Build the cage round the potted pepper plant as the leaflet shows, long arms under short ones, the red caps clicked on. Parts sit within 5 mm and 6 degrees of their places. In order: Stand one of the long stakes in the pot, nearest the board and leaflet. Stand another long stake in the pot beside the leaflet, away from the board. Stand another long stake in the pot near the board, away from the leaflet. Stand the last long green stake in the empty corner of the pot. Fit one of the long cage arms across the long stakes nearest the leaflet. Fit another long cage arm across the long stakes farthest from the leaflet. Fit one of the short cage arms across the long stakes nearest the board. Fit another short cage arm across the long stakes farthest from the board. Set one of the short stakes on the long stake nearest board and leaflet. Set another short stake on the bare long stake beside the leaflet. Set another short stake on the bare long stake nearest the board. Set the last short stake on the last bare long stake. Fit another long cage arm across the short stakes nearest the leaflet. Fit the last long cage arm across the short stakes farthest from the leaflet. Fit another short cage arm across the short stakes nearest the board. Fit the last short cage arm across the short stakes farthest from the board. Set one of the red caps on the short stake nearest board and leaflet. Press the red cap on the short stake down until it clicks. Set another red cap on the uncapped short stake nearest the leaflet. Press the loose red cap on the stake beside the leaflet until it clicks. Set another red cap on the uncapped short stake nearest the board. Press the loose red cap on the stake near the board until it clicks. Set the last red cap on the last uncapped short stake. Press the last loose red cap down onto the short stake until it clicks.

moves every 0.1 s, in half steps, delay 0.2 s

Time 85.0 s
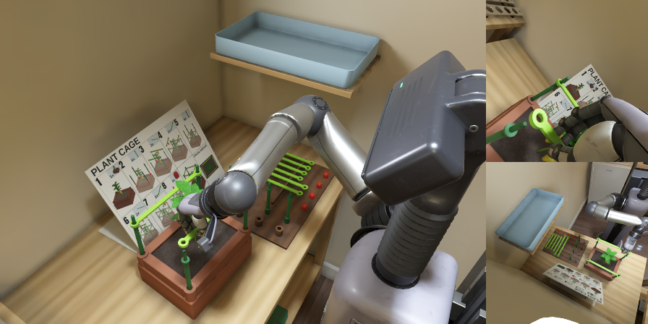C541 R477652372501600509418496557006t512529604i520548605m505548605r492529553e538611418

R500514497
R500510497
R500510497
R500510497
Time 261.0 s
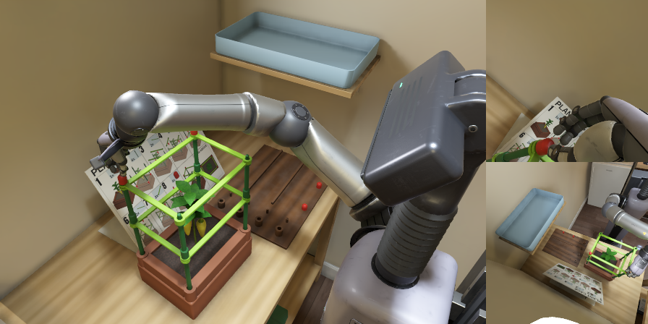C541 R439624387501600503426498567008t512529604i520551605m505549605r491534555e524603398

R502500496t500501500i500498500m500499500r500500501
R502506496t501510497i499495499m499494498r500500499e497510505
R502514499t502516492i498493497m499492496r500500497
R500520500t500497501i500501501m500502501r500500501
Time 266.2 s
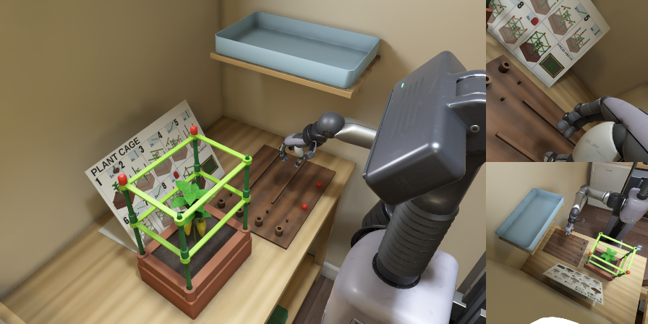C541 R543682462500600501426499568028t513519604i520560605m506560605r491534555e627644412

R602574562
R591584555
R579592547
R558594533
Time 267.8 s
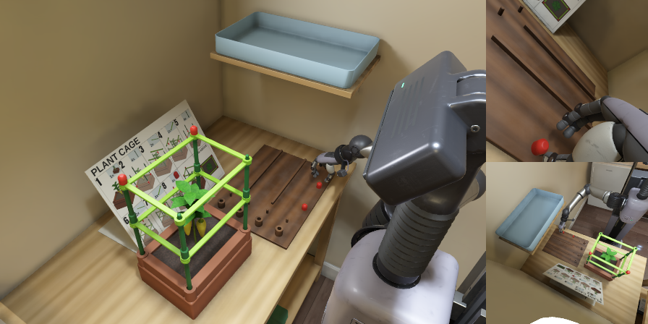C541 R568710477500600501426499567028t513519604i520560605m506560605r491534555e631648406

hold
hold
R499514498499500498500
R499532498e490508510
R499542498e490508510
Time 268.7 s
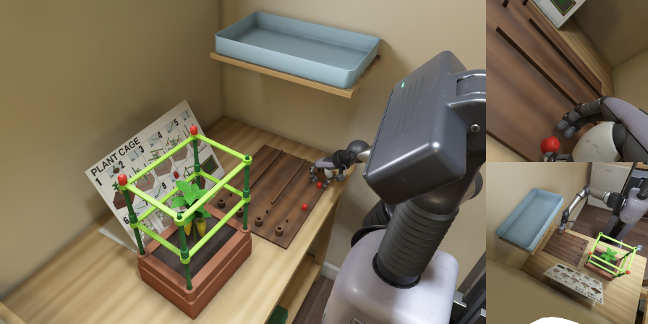C541 R568716477500600500426500567028t513519604i520560605m506560605r491534555e630649407

R499502498500500500500
hold
hold
hold
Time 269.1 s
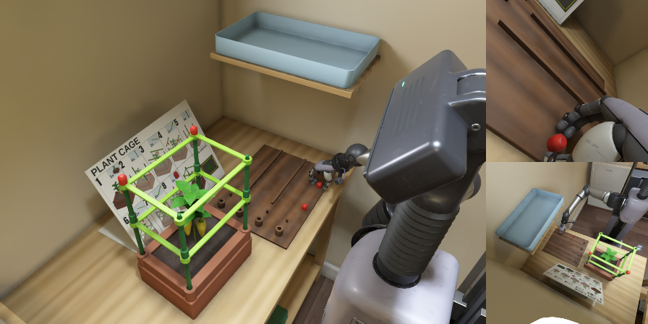C541 R568719477500600500427500568028t513519604i520560605m506560605r491534555e629649408

Rt500505500i500495500m500495500
hold
Rt500505500i500495500
Rt500504500i500494500m500495500
Rt500503500i500495500m500495500
Rt500503500i500494500m500495500
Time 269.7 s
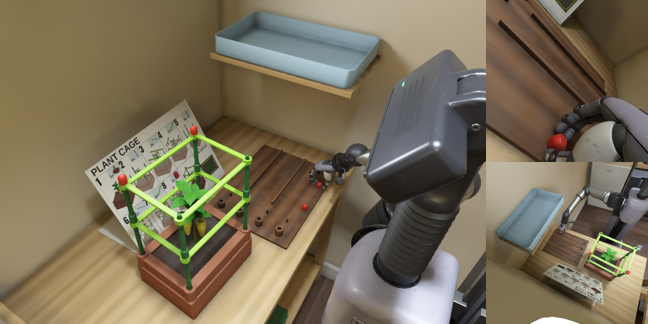C541 R568719477500600500427500568018t513524604i520555605m506555605r491534555e629649408

Rt500499500i500494500m500495500
Rt499500500i500497500m500499500
Rt500506499i500498499m500498499
Rt501512497i499498498m499498498r500500497
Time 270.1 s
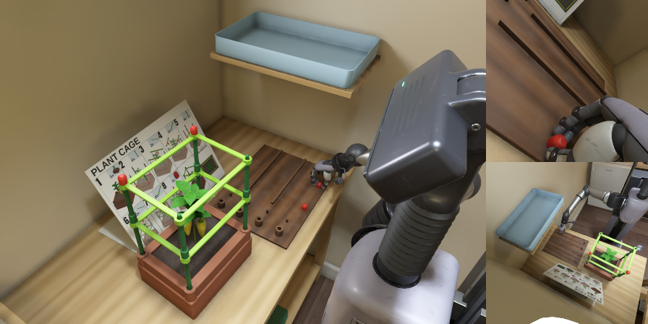C541 R568718477500600500427500568013t513524605i520549606m506550606r491534555e629649408

hold
Ri499495498m499495498
Rr500500498
Rr500500498
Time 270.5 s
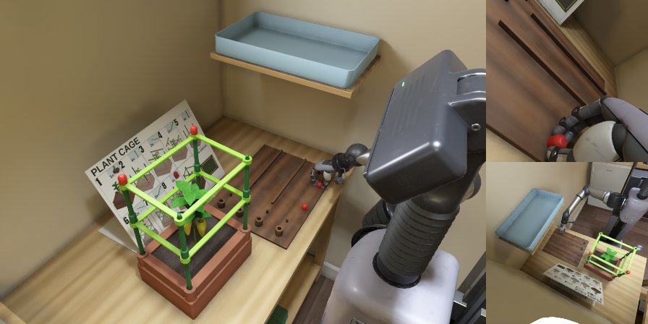C541 R568719477500600500427500568011t513527604i520550605m505551605r491534553e629649408

Rr500500498
hold
R497494500i499495499r500500498
R497476500
R496452495
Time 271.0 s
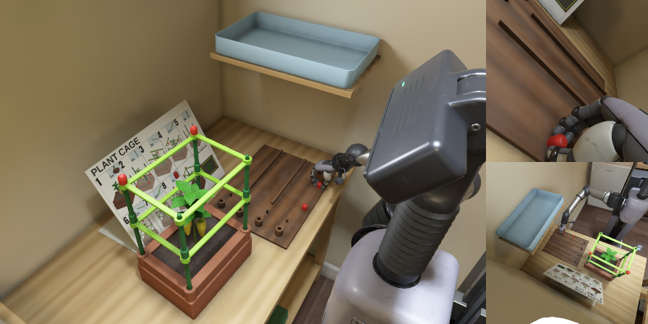C541 R568719477500600500427500568011t513526604i520549605m505551605r492534550e629649408

R490430488r500501498
R481416474
R466404455
R452398438
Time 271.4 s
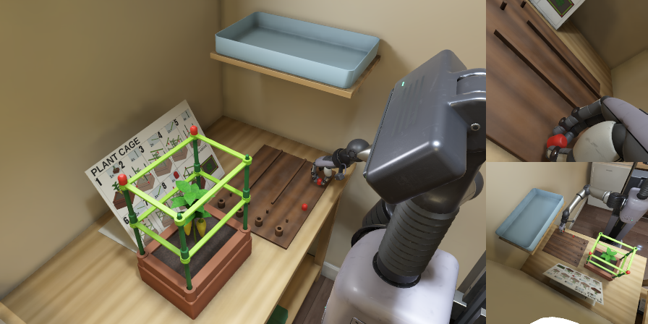C541 R567711476500600500427500568011t513526604i520549606m505551605r491535548e631648406

R441396427r500501499
R434396422
R431396422
R428396424500498500500
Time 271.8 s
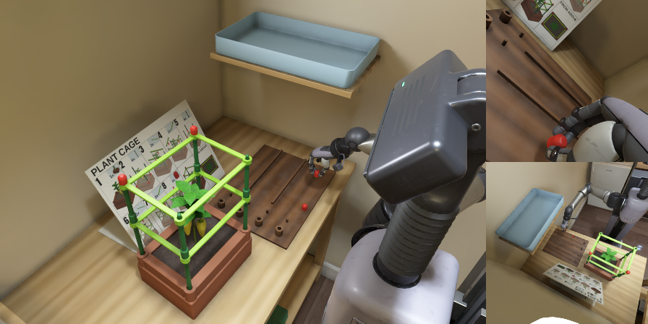C541 R561696468500600500427500568011t513526604i520549606m505551605r491535547e633646403

R428394427500486500500
R428394430500474500500
R427392433499460498500
R429392434499454498500
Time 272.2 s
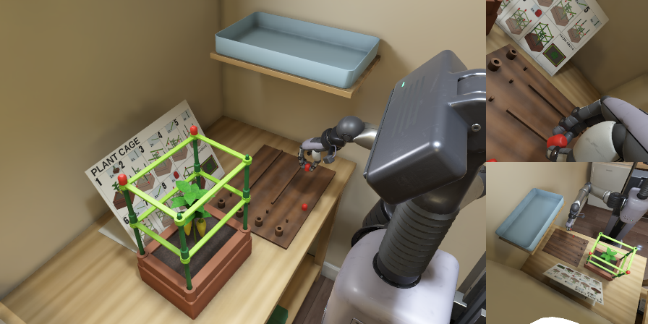C541 R548676454500600500424500565011t513526604i520549606m505551605r491536547e631644407

R427390435498450501500
R427392433498450501500
R428392430500450500500
R428394427500450500500
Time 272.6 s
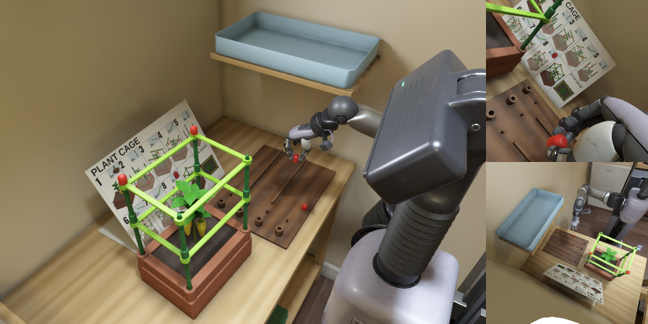C541 R536658443500600500410500543011t513526604i520549606m505551605r491536547e622641417

R428398424500450500500
R429402421500450500500
R428406417500450500500t499509498i499494498m501496499
R427410413500450500500
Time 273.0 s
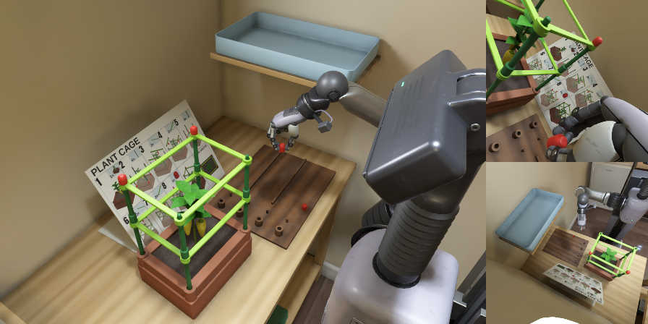C541 R525643433500600500402500519011t513526604i520549606m505551605r491536547e612636425

R427418410500450500500
R430430410500454500500
R441458424498462501500
R455486444498470501500t502509497i499495498m499495498
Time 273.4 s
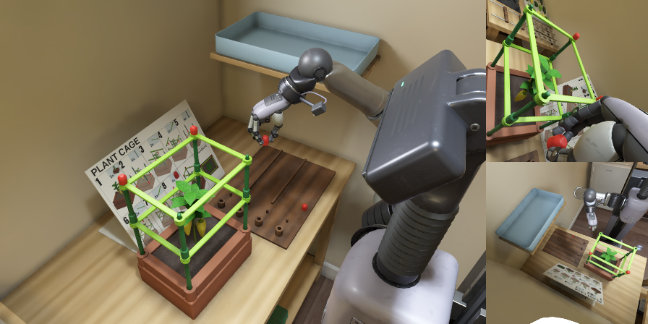C541 R511626417501600500401501486011t512526605i520549605m506551606r491536547e591623432

R474502467
hold
R497502493500498500500
R499500496
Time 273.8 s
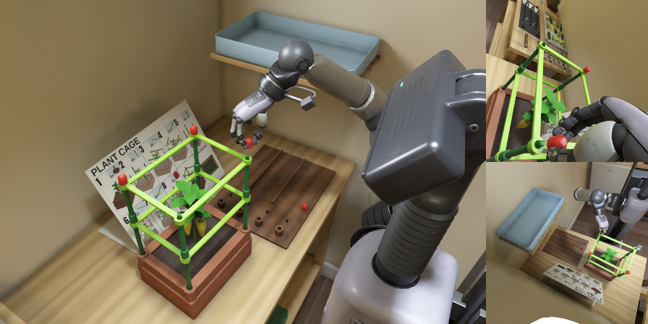C541 R504623409500600500404500470011t512526604i520549605m505551606r491536547e585620432

hold
hold
R502510499501500504500
R502520499502500509500
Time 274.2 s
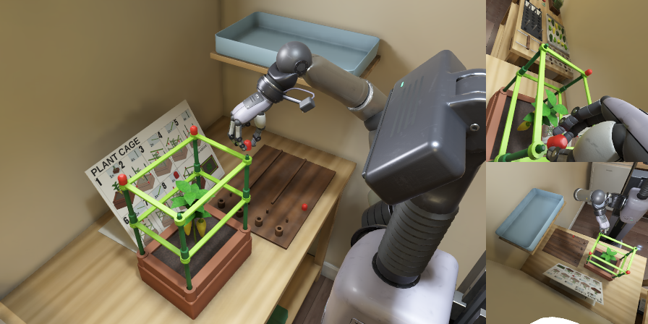C541 R504623408500600500405500470011t512526604i520549605m505551606r491536547e584620432

R502524499
R500520497
R500514497
R499512496
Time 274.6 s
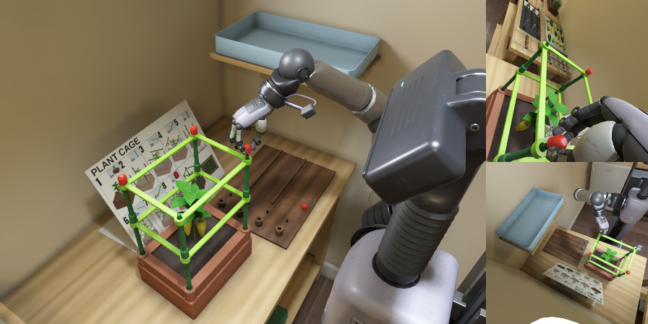C541 R504626408497600501405497470011t512526604i520549605m505551606r491536547e587622432

R499510498
R499510498
R499510498
R500508497
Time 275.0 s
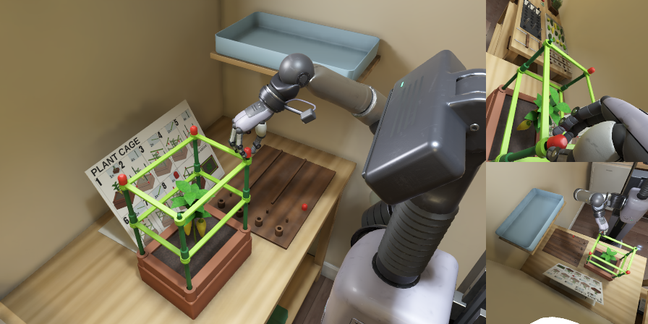C541 R504628408496600501405497470011t512526604i520549605m505551606r491536547e588623432

hold
R500502497t502509498
hold
hold
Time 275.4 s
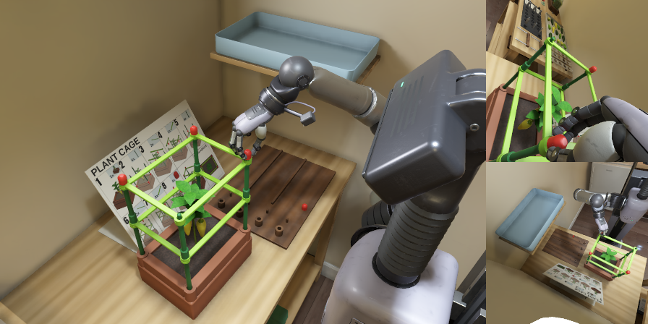C541 R504630408497600501405497470011t512526604i520549605m505550606r491536547e589624432

hold
hold
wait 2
Rt501505499i499498499m500498499
Rt499500500i500499500m500499500
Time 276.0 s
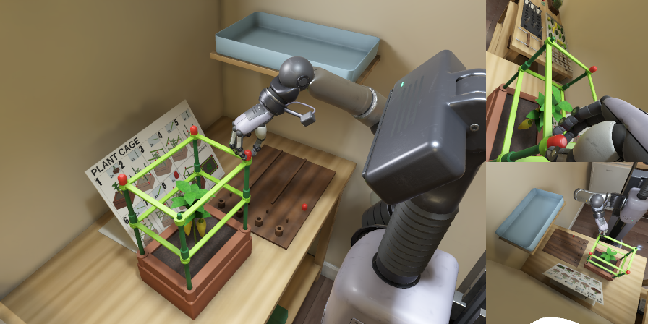C541 R504630408497600501405497470011t513526605i520549605m505550605r491536547e589624432

Rt500498500i500501500m500502500
Rt500497500i500503500m500503500
Rt500496500i500504500m500504500
Rt500495500i500508500m500506500r500499502
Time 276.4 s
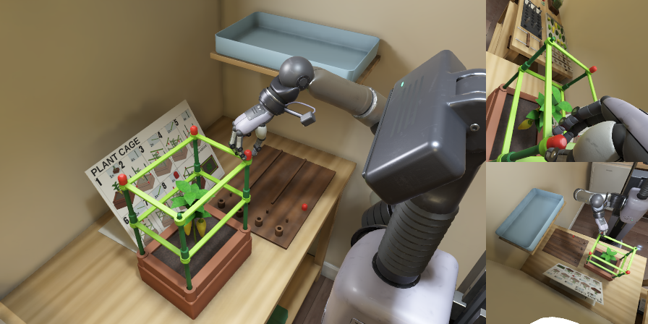C541 R504630408497600501405497470015t513524605i520550605m505552606r491536547e589624432

Rt500498500i500506500r500499504
Rr500499504
Rr500499505
Rr500499505
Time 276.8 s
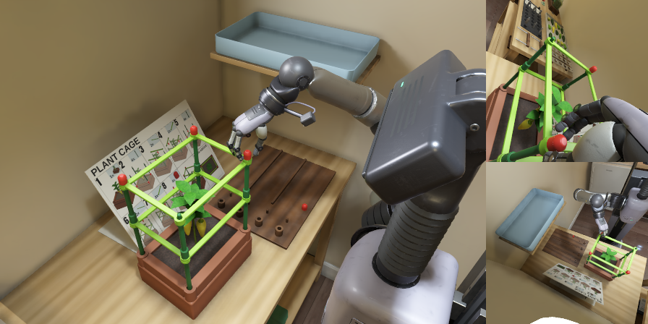C541 R504630408497600501405497470024t513520605i520557605m505557606r492535550e589624432

hold
Rr500500503
R500494497
R500484497
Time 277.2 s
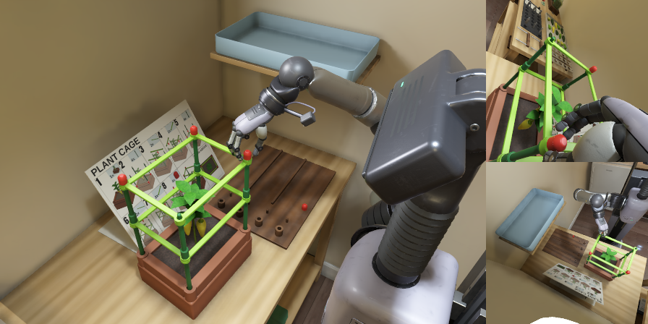C541 R504630408497600501405497470024t513521605i520557605m505558606r492534555e589624432

R500474497
R497468497
R497472497
hold
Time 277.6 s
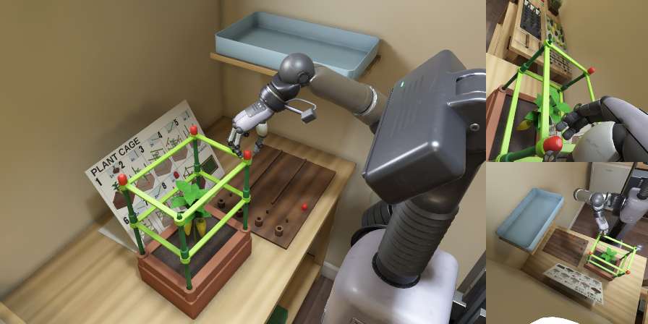C541 R504626408497600501405497470024t513521605i520557605m505558606r492534556e588622432

R500492497
hold
hold
hold
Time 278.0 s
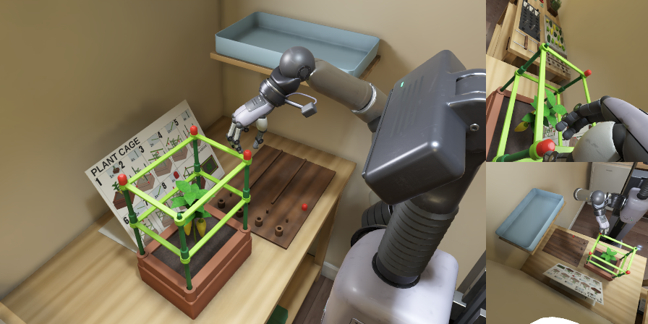C541 R504624408497600501405497470024t513521605i520557605m505558606r492534556e587621432

Rt500505500i500496500m500495500
Rt500506500i500495500m500494500
Ri500495500
Rt500505500i500495500m500494500
Rt500505500i500495500m500494500
Rt500505500i500495500
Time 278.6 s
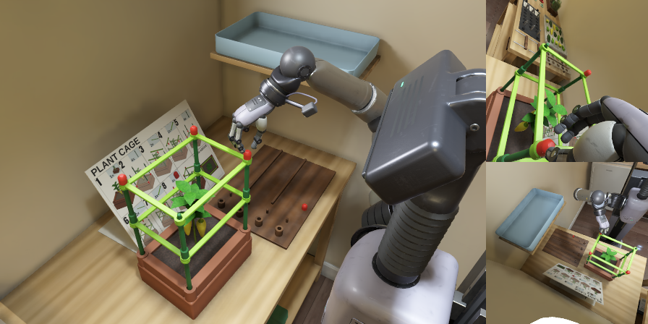C541 R504624408497600501405497470013t513526605i520552605m505552606r492534556e587621432

Rt500506498i499497499m500497498
Rt502519492i498490496m499491495r500500498
Rt500501500i500499500m500499500r500499500
R499506498m500501501
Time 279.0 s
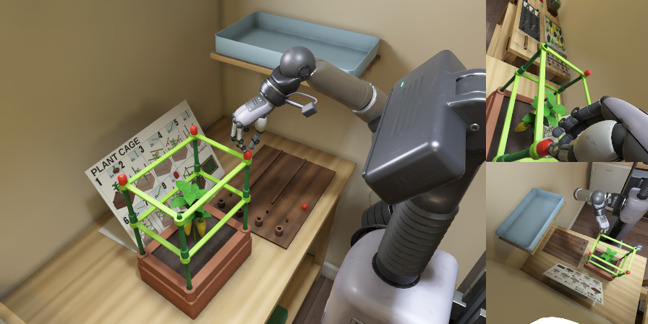C541 R504624408497600501405497470000t513535603i519546604m505545604r492534555e587621432

R499514498r500500501
R497520500
R496522498
R496524498
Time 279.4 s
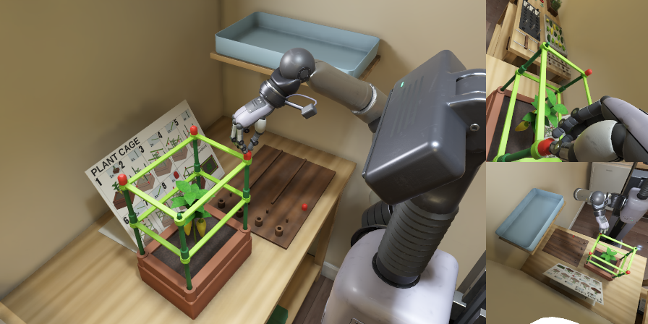C541 R504626408497600501405497470001t513533604i520547605m505546605r492533555e587622432

R496530498
R496536498t499499500m501499500
R496540501
R494536502
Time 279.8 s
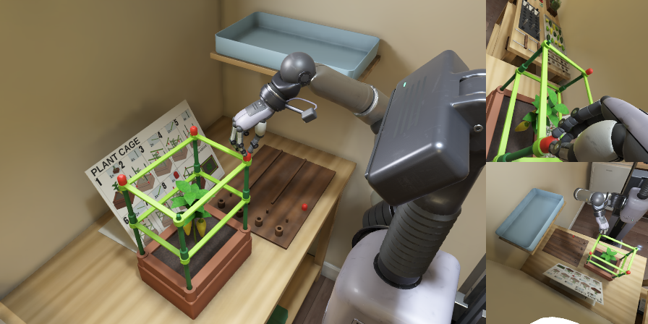C541 R504627408495600501405496470003t513533604i520548606m505550606r492534556e588623432

R494532502t500505499i499496499m500494498
R494514502t501507498i499495498m499494497r500500498e494508502
R497496503
R497476503r500500498
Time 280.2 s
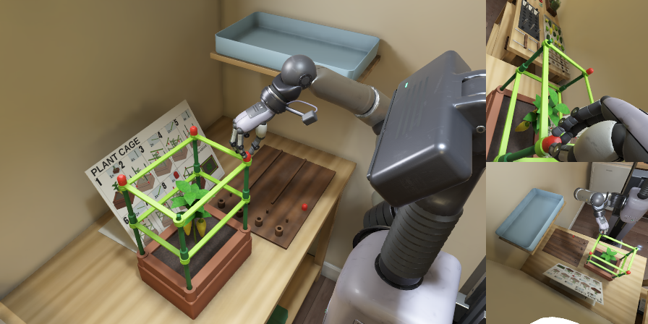C541 R504628408494600501405495470006t512531604i520548606m506550606r492534556e589623432

R500462500i499496499
R499462496r500500499
R501476494t500503499
Rt500504499m500499500
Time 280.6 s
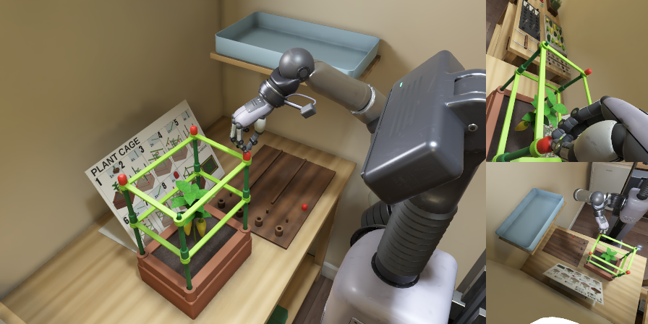C541 R504624409497600501405497470000t513536603i520544604m505545604r492534553e587622432

Rt500505498i499498499m500498499r500501499
Rt501506498i499497499r500501498
Rt500495502i500502501m501502502r500500503
R502492499t500485502i501511501m501512502
R505476503t500482502i502515501m500515502
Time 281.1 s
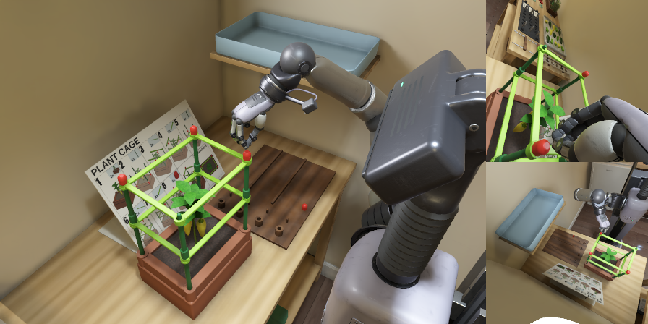C541 R504622408497600501405497470000t513537603i519545605m505545604r492535552e586621432

R516474513500502500500i500513500
R529486526500504500500
R547510539502506499500
R560532552502508499500
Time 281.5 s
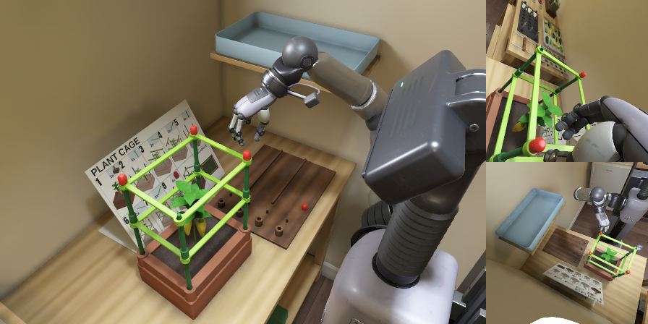C541 R506619410497600501404497471026t513520605i520559605m505559606r492534556e587621432

R569554557502508499500
R571574559499510498500
R568592553499510498500
R563606546500510497500
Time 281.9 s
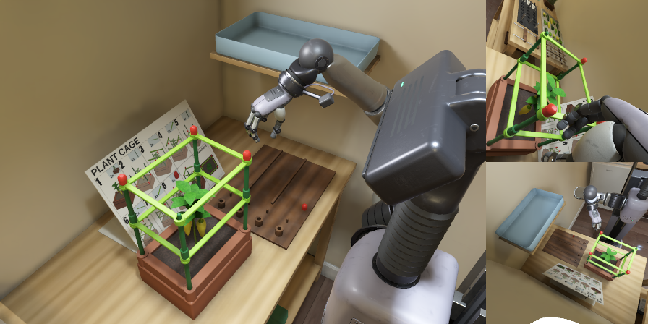C541 R517627420497600501403497475028t513519605i520560605m505559606r492534556e599628430

R558614540500510497500
R553618537500510497500
R550620537499510498500
R549620535499510498500e574532442
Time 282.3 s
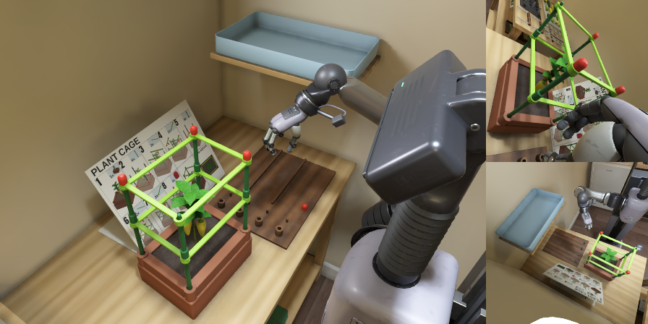C541 R527645427498600501402498481028t513519605i520560605m505559606r492534556e614638423

R549620538502510499500
R549620538502510499500
R548620541502510499500
R548620543500510497500
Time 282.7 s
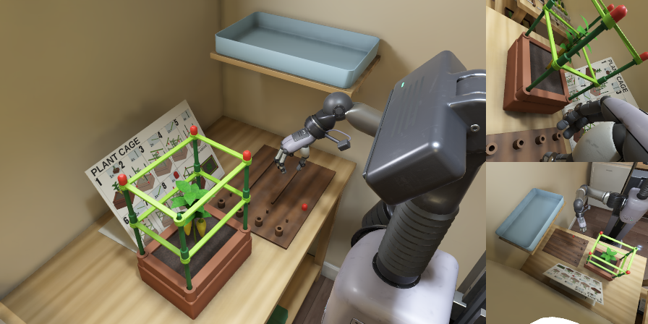C541 R536666434499600501401499487028t513519605i520560605m505559606r492534556e625643414

R547618549500510497500
R546616553499510498500
R544614554500510500500
R544616554
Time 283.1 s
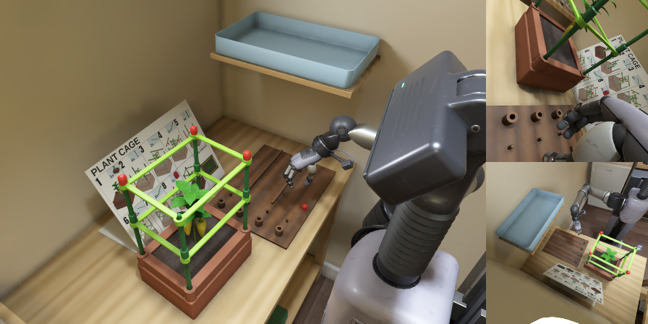C541 R544686442500600500400500493028t513519605i520560605m505559606r492534556e630645408

R539610548502504499500
R530598537
R519572523
R509540511
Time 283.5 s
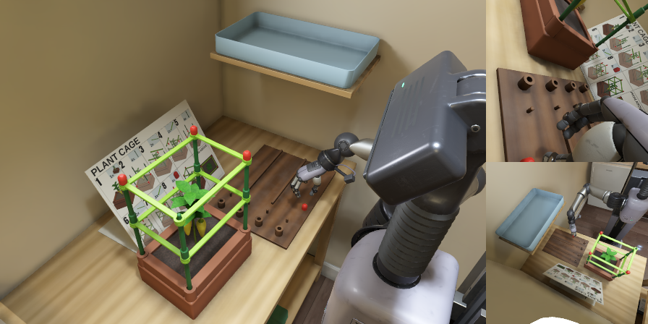C541 R551705450499600500400499496028t513519605i520560605m505559606r492534556e630646408

hold
hold
hold
R497516500
